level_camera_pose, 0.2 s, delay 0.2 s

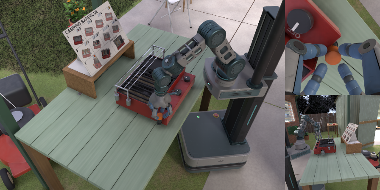R 81 1048 875, 1 100 0, -51 0 -86, 36, tips 0 -27 157, 28 0 158, 0 28 157, -28 0 158. Base. Camera 1167, -1 72 69, 100 1 0
R520762469501600500449500414036t500500500i500500500m500500500r500500500 B500500500

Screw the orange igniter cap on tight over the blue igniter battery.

R520755469501600500476500403028t500504500i495500500m500496500r505500500
